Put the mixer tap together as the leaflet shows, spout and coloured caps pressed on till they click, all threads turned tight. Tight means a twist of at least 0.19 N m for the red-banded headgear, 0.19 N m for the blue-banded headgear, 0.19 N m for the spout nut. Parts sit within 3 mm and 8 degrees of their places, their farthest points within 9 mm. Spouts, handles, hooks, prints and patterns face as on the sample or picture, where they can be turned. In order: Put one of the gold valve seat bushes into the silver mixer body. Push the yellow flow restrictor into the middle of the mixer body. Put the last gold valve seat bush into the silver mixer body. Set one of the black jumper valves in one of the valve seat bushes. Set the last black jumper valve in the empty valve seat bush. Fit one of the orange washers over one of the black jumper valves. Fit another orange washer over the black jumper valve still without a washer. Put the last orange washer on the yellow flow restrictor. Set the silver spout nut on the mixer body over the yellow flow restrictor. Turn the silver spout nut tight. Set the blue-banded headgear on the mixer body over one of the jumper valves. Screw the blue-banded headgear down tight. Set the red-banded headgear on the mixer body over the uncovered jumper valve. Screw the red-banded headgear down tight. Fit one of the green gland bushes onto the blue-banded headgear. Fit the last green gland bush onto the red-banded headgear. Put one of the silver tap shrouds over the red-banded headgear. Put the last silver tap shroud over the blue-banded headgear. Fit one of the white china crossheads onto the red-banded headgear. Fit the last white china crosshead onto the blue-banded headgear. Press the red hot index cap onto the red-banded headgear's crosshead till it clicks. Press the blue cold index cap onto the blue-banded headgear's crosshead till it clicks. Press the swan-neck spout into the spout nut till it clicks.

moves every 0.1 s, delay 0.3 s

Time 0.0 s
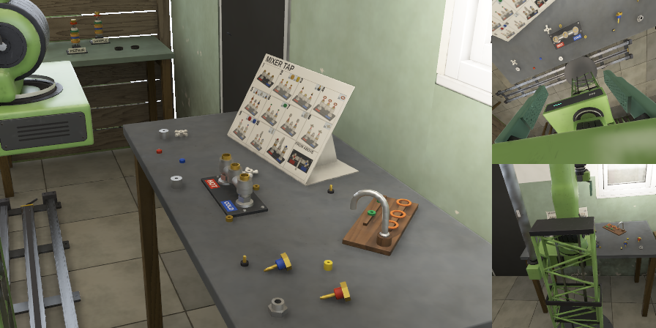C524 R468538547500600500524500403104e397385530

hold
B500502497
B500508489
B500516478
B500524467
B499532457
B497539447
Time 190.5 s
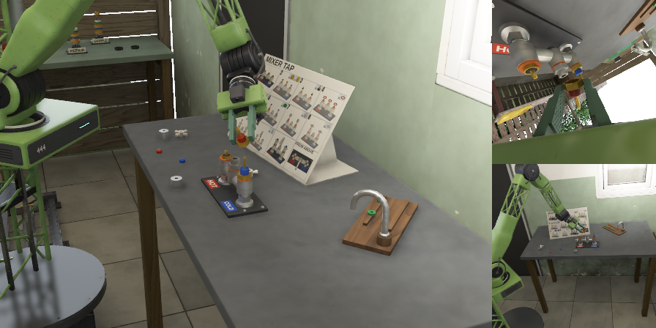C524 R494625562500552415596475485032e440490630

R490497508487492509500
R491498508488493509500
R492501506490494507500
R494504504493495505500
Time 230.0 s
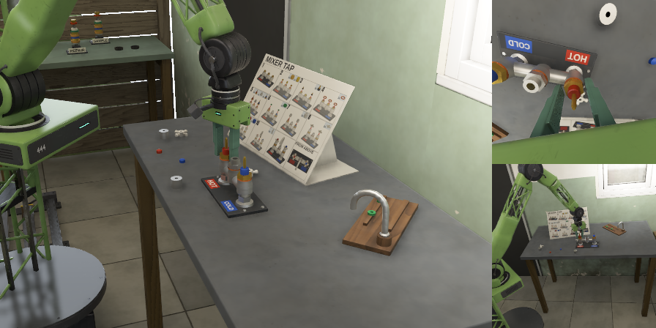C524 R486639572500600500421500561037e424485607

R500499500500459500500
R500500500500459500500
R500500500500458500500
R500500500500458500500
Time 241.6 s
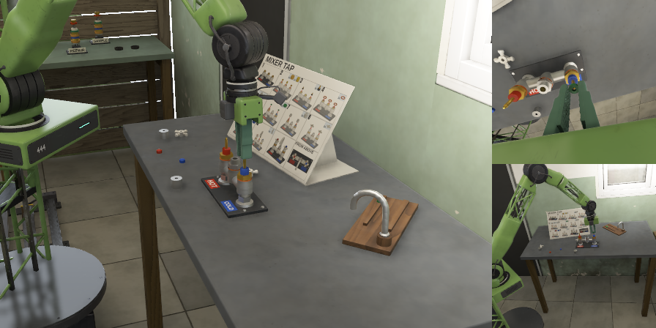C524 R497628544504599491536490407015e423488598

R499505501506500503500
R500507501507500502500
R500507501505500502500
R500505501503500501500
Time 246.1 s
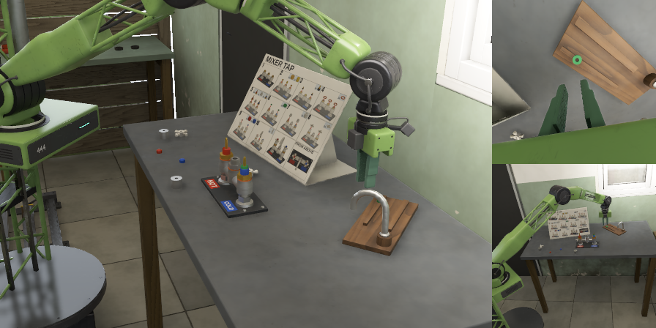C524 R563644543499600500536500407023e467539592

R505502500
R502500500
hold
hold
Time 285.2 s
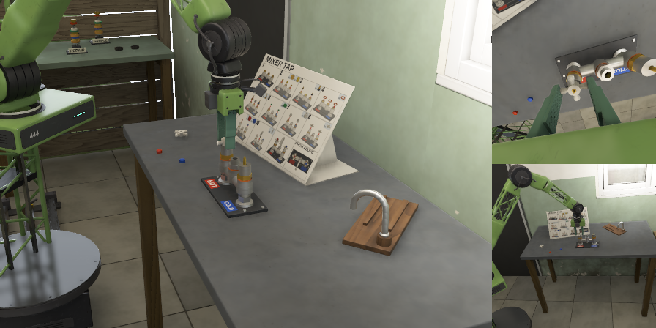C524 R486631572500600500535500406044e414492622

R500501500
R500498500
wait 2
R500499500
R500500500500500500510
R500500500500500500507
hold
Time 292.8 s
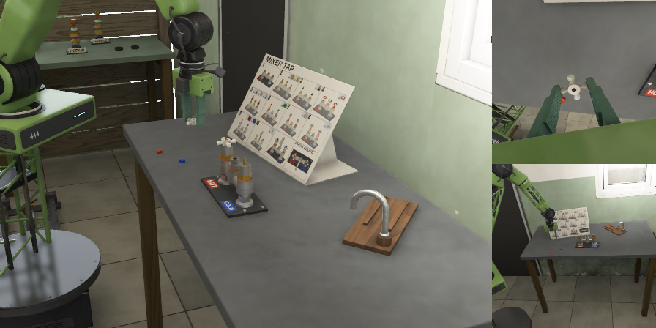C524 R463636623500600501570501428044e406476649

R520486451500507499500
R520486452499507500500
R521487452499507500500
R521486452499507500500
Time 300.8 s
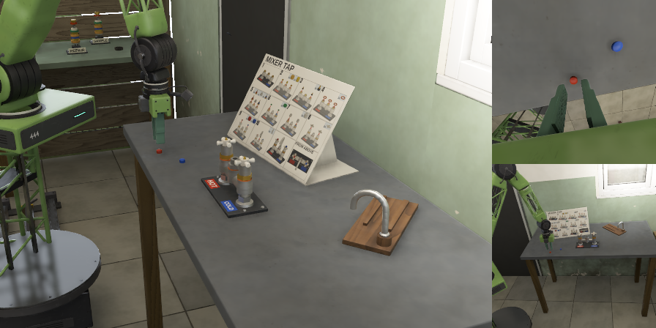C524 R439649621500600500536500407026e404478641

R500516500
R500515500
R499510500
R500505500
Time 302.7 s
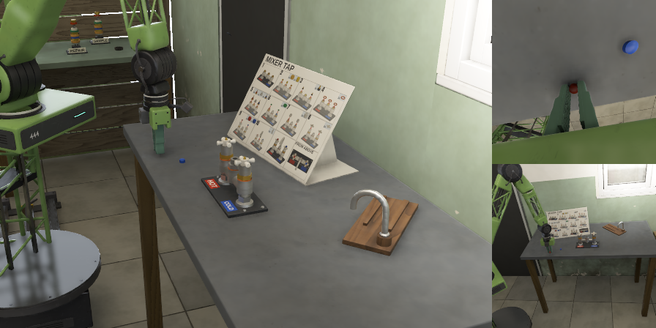C524 R439658621500600500536500407014e411483637

R526476473498500499500
R532476467498500499500
R535477463498500499500
R535476462497501499500
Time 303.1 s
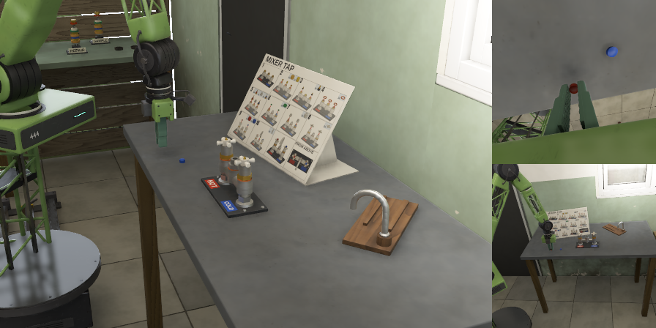C524 R442650617500600500536500407014e406479639

R536476462
R536477462497500499500
R536477462
R536477463498500499500
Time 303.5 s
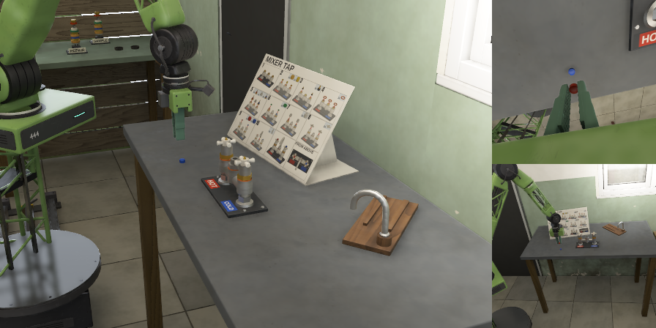C524 R456640603501600497535497407014e403479637

R534478464498500499500
R532479466497500499500
R527483472
R521491478498500499500
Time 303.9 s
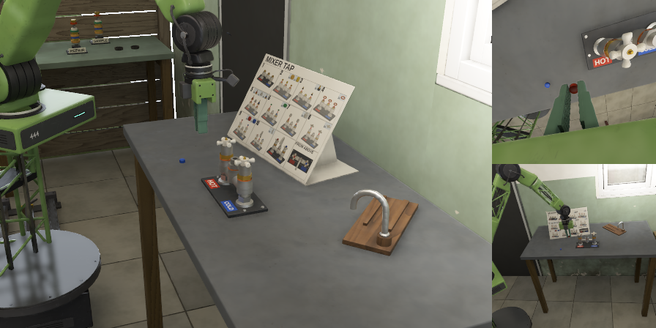C524 R472630586502600494535494407014e405481633

R514500486
R508507492
R503509497
R501506499
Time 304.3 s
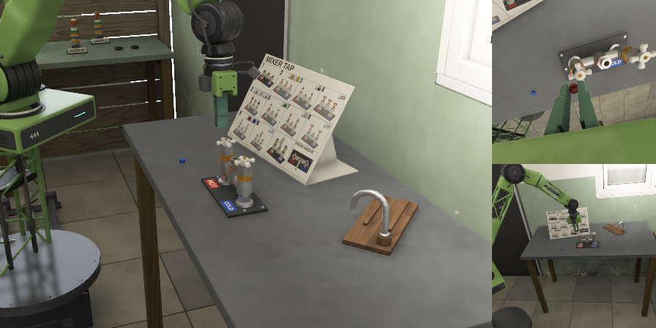C524 R484623574503600491535491407014e409485629

hold
hold
hold
hold
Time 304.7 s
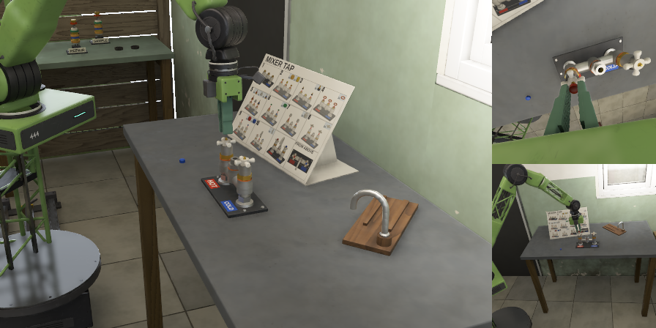C524 R486625572503600491535490407014e411487627

hold
R499502500
R499504500
R499505500
R500505500
hold
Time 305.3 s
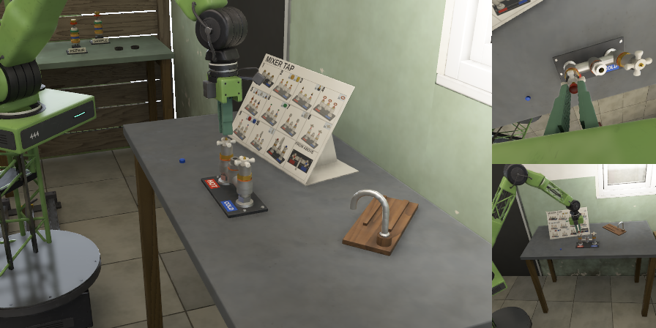C524 R486626572503600491535490407014e411487627

R500502499
R500502499
hold
R500502500503500501500
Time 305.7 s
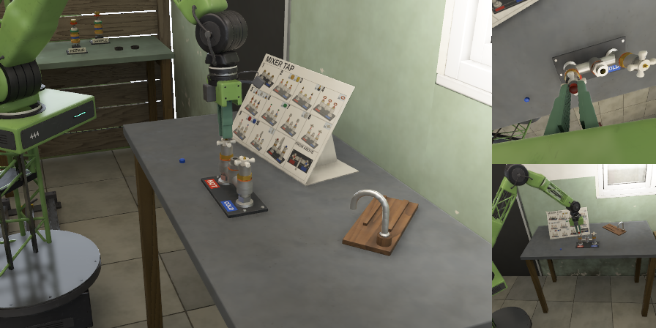C524 R485628572503600491535490407014e412488626

R499501501506500502500
R499501501507500503500
R499500501505500502500
R500501500503500501500
R500500500
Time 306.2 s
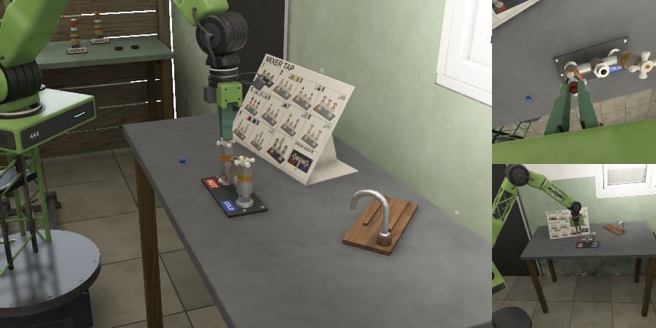C524 R486628572502600495535494407014e412489625

hold
hold
R500503500
R500506500
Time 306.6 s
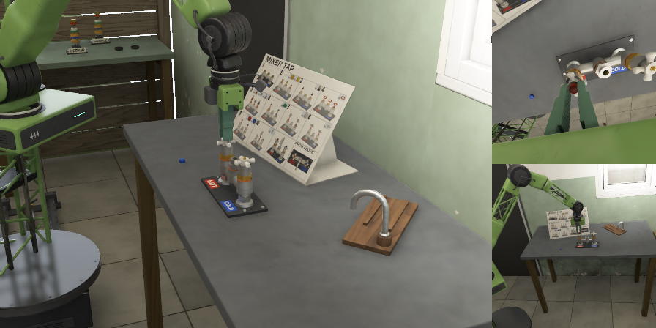C524 R485628572500600500535500407014e413491623

R500510500
R499513500
R499514500
R499513500
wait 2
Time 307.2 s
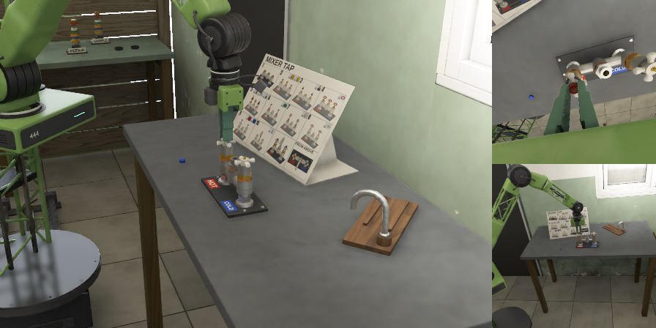C524 R486629572501600500536499407015e413491623

R499508500
R499505500
R499501500
R499499500
R499498500
hold
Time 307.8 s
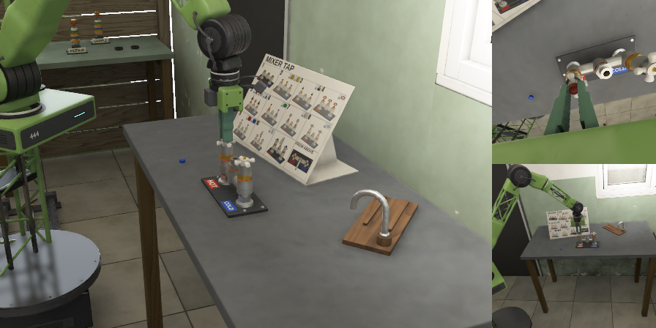C524 R485629572501600500536500407014e413491623

hold
R499499500
R499500500500500500510
R499500500500500500507
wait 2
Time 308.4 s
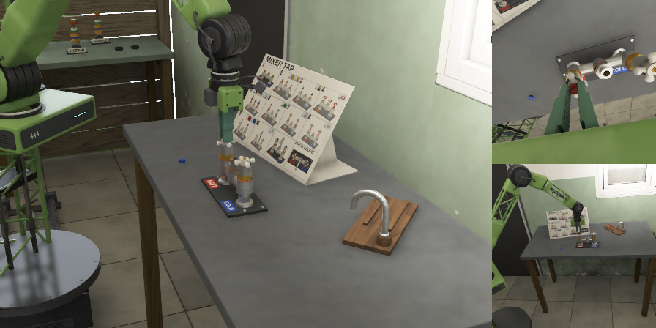C524 R485629572500600500536500407014e413491623

hold
hold
R501495500
R500489501500500500504
R498484503
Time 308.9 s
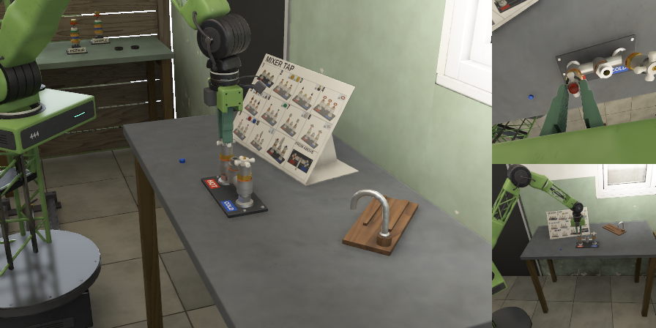C524 R485629572500600500535500407021e413491623

R494485506
R488494514
R481504522
R473513530
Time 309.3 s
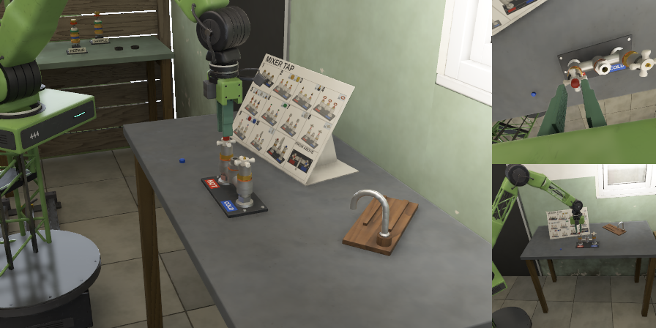C524 R485624573500600500536500407025e411489624

R468517535
R466518538
R467519538
R468521536
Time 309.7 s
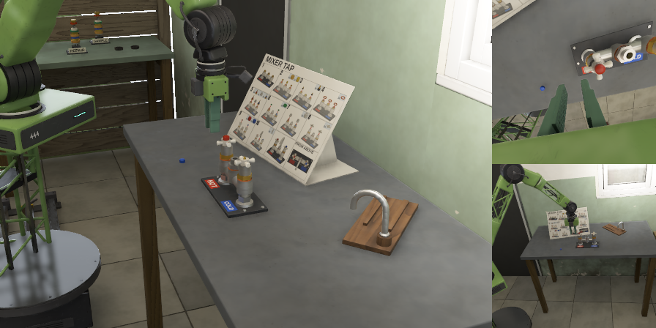C524 R475627583501600500536500407025e407484629

R470523533
R478527525
R486528517
R493525509
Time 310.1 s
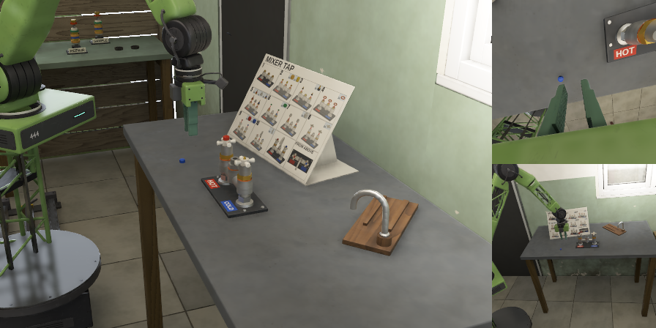C524 R461636599501600499536499407025e403479635

R496519504
R499512501
R500507500
R500503500
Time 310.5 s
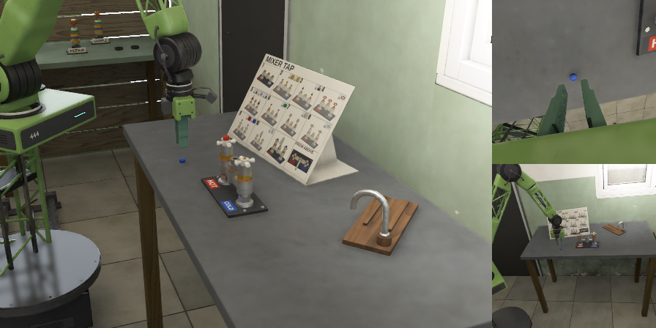C524 R456647605500600500535500407025e407482635

hold
hold
hold
hold
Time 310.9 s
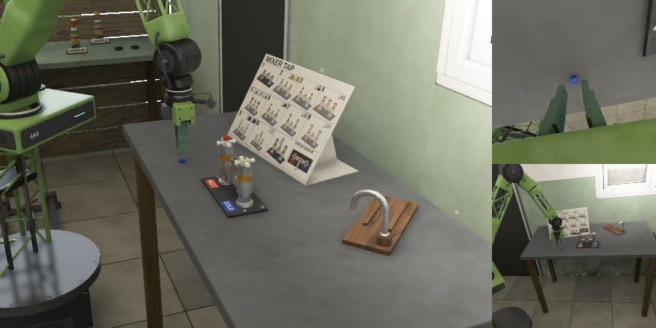C524 R456649606500600500536500407025e410484634

R500504500
R500508500
R500514500
R500516500
R501514500
R500510500
R500505500
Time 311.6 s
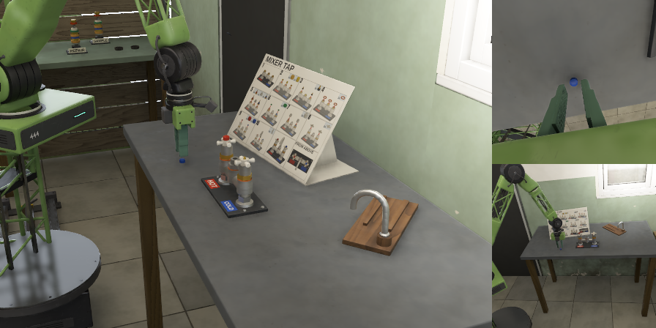C524 R456652606500600500536500407025e412486632

R500503500
hold
R500501500500500500482
hold
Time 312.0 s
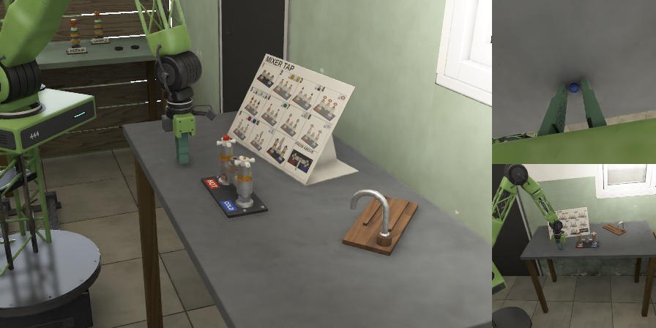C524 R456657606500600500535500407025e415488631

hold
hold
hold
hold
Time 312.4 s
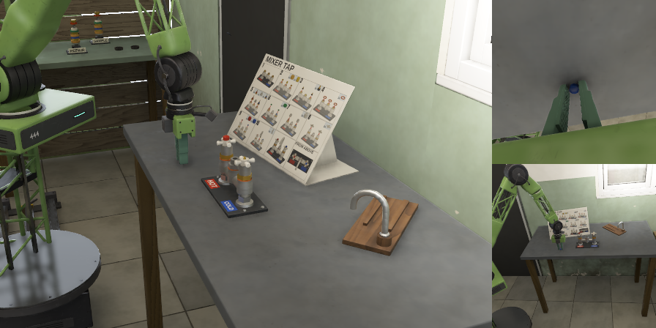C524 R456658606500600500536500407015e415489630

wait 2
R500494500
R500487500
R500475500
R500465499
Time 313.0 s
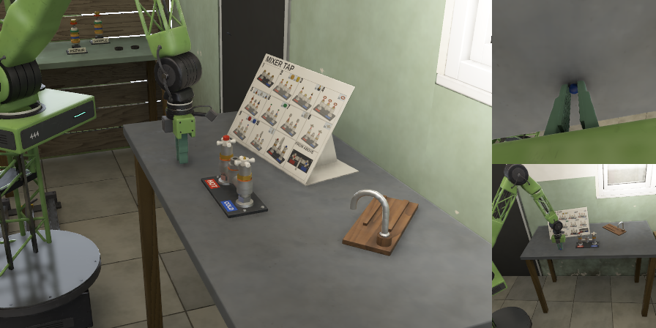C524 R456657606500600500536500407014e415489630

R502455497
R505451493
R512455483499500500500
R518463473
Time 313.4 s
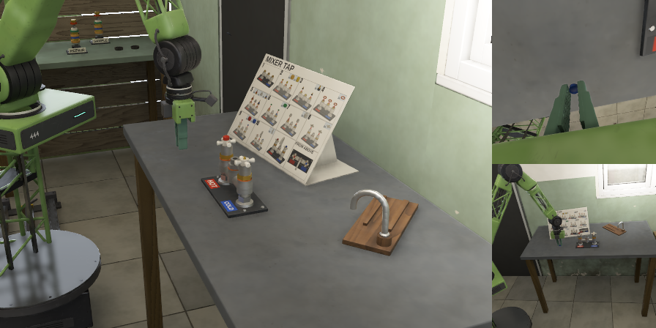C524 R456645605500600500536500407014e409483634

R524476463499500500500
R527486457498500499500
R529493455497500499500
R530496455
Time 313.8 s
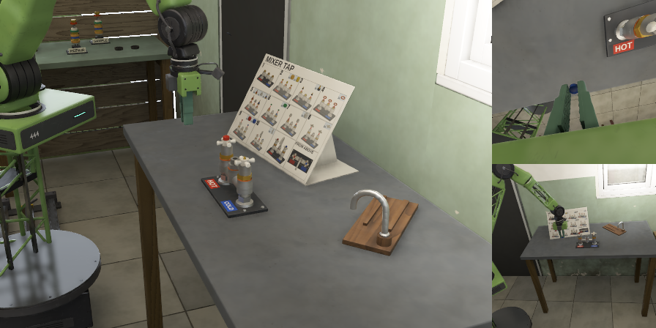C524 R462627597500600499536499407014e399476638

R530496455498500499500
R530497454497500499500
R530496455497500499500
R530496455497500499500
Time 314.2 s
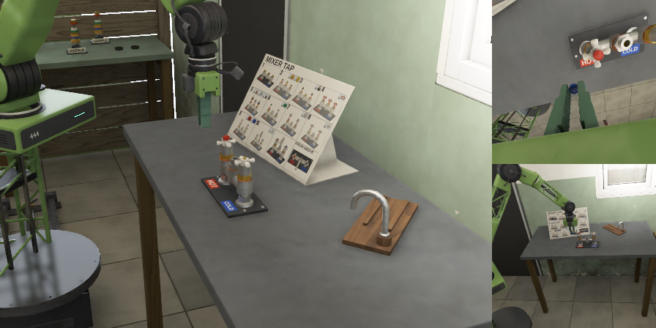C524 R474624578501600496536496407014e403481630

R528496456
R527496460498500498500
R523500466498500498500
R517504474498500499500
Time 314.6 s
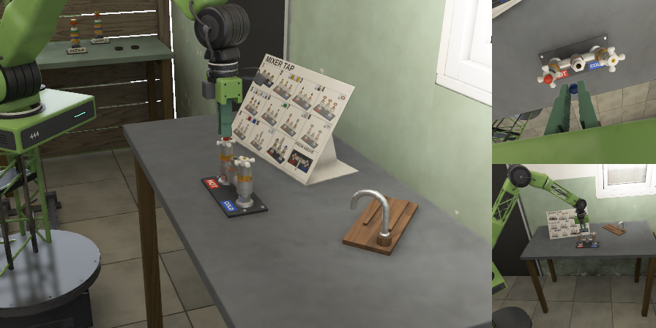C524 R487622558502600493535493407014e410490621

R510508484
R505510492
R501508497
R500506500
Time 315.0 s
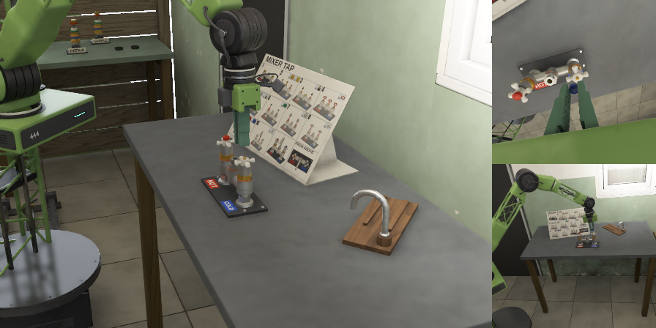C524 R496623545503600491535491407014e416499613

hold
hold
hold
hold
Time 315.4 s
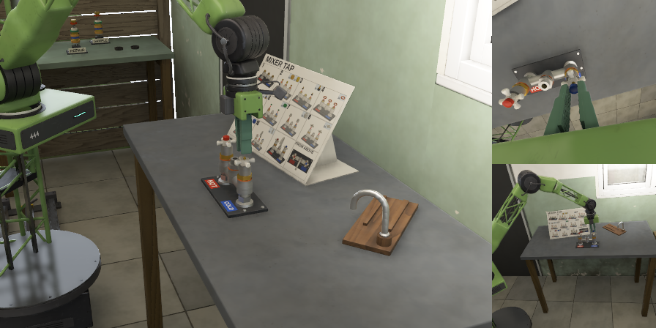C524 R496626544503600491535490407014e417501611

hold
R501502499
R501504499
R500505500
R500504500
R500503500
R500503499
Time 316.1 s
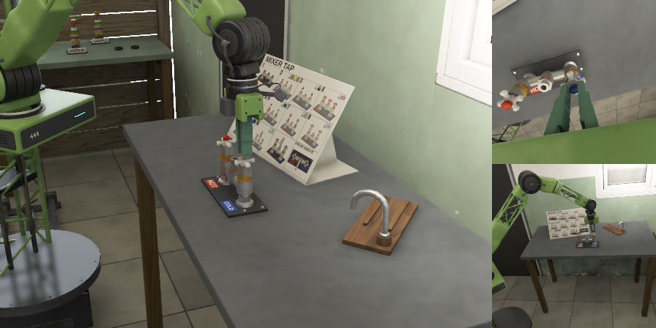C524 R497627544503600491535490407014e418502611

R500502499
hold
R500501500503500501500
R500501501505500502500
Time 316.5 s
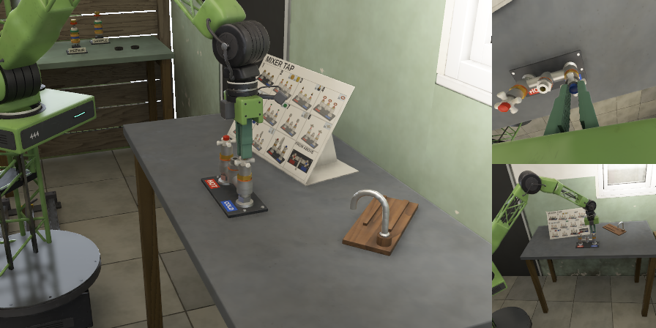C524 R497628544503600491535490407014e418502610

R500501501506500502500
R500501501505500502500
hold
hold
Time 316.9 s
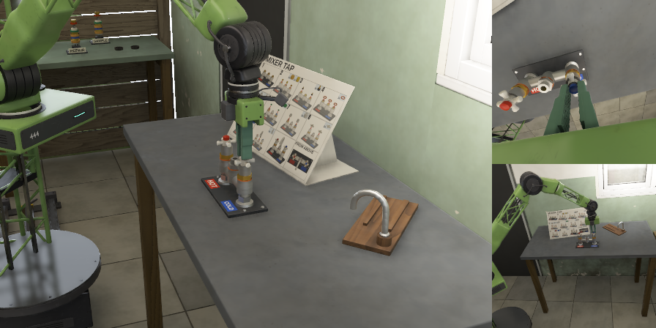C524 R496628544502600495536495407014e419504609

R500500500501500500500
hold
R500500500500500500500
R500501500
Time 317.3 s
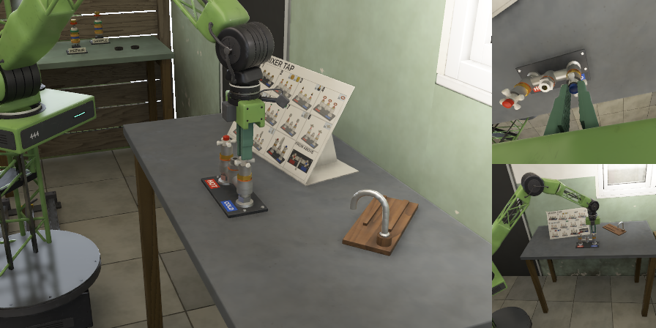C524 R496628544500600500536500407014e420505607

R500503500
R500507500
R500510500
R500513500
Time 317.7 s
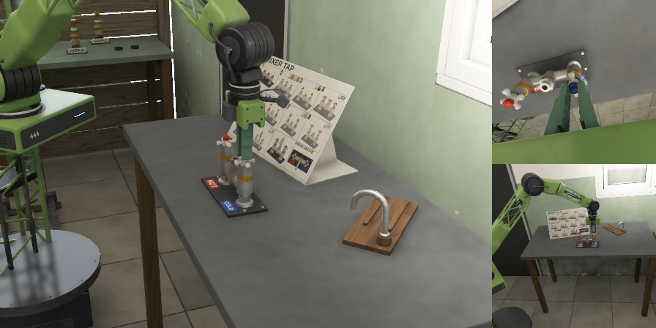C524 R496628544500600500536500407014e420506607

R500514500
R500514500
hold
hold
hold
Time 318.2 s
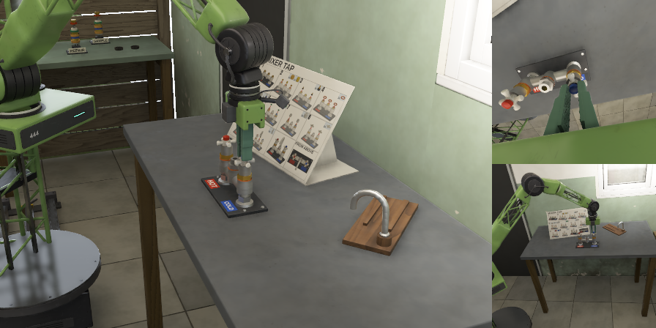C524 R496629544500600500536499407015e420506607

R500508500
R500505500
R500502500
R500499500
R500498500
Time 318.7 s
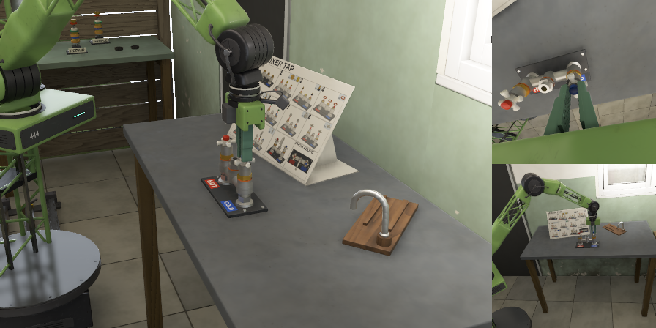C524 R496629544500600500536500407014e420506607

hold
hold
R500499500
R500500500500500500510
R500500500500500500507
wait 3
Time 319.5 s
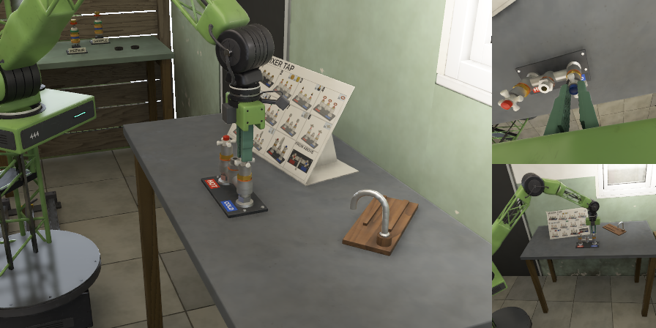C524 R496629544500600500536500407015e420506607

hold
R500495500
R500490500
R500486500
R500488500
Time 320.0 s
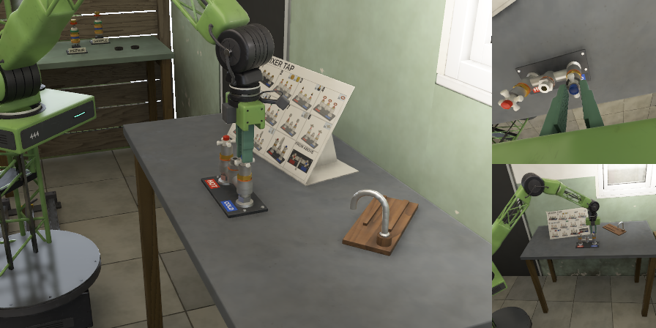C524 R496629544500600500536500407021e420506607

R500492500
R500495500
hold
hold
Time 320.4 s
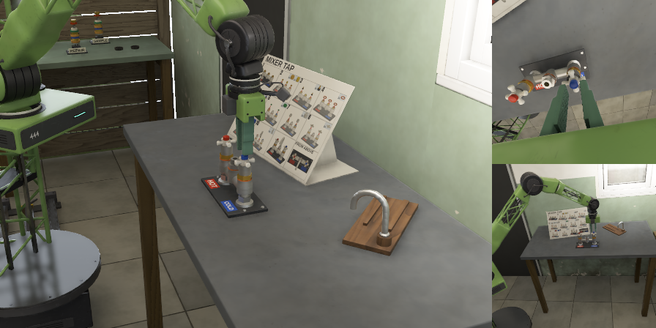C524 R496625544500600500536500407021e419504608

hold
B501499500
B506494502
B515485507
B525475512
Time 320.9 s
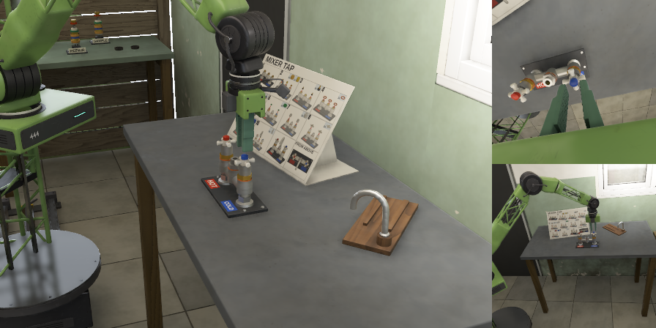C524 R496623544500600500536500407021e418504608

B534466515
B540460517
B542457519
B540456519
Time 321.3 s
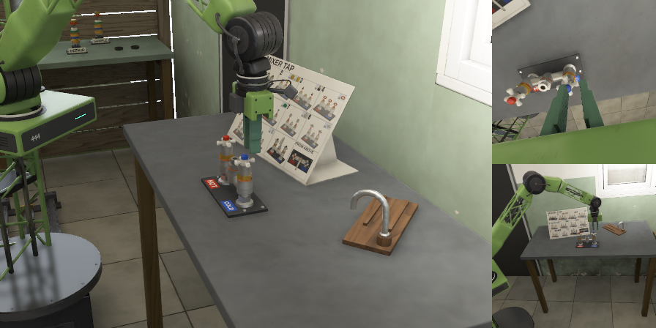C524 R502623540500600500537500407021e423503603

B536459517
B531466515
B523474511
B513484507
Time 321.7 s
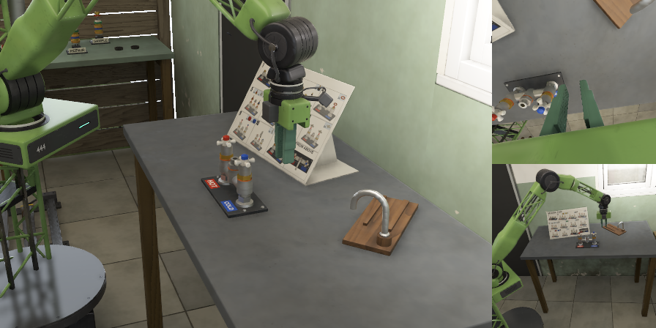C524 R519623528500600500542500409021e436504586

hold
hold
hold
hold
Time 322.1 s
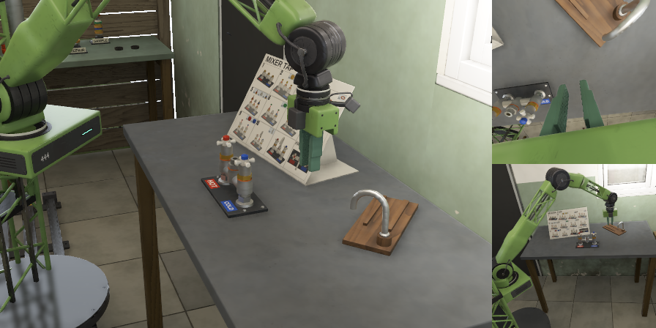C524 R529623519500600500545500411021e444504575

hold
hold
R503500499500502500503
R506500497500505500500
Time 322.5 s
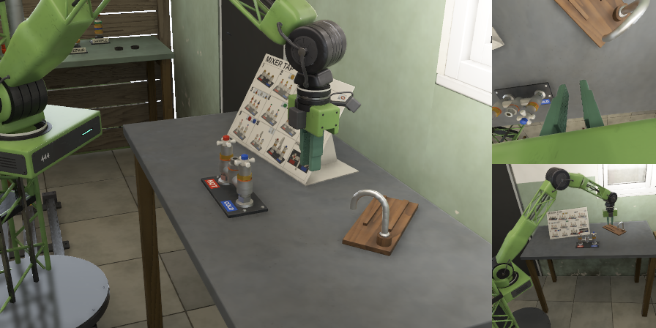C524 R529623520500600500545500411021e444504575

R511501494500509500500
R516501491500513499500
R521502489500516499500
R523501487500518499500
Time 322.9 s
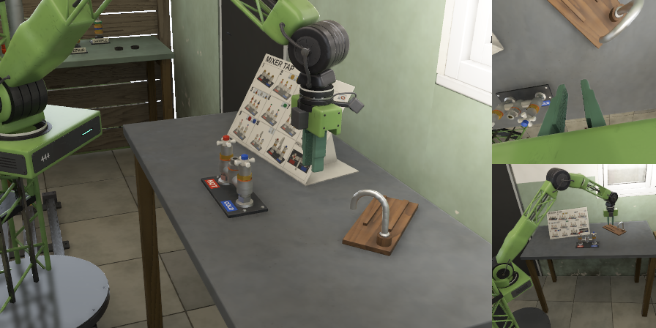C524 R531623519500600500541500409024e445504575

R524501487500518499500
R524501487500519499500
R524501488500519499500
R524502487500519499500
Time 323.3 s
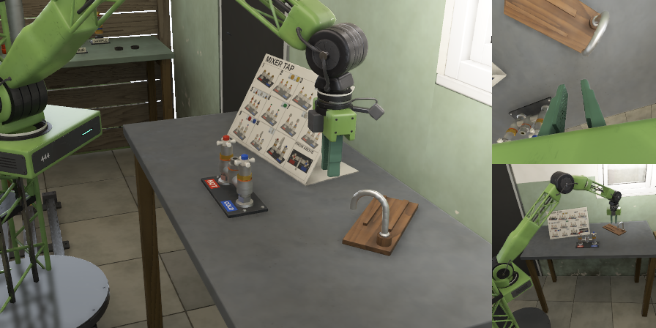C524 R540624514501600500518500402024e450511572

R523502487500518499500
R523501487500518499500
R523501488499518499500
R522501488499518499500
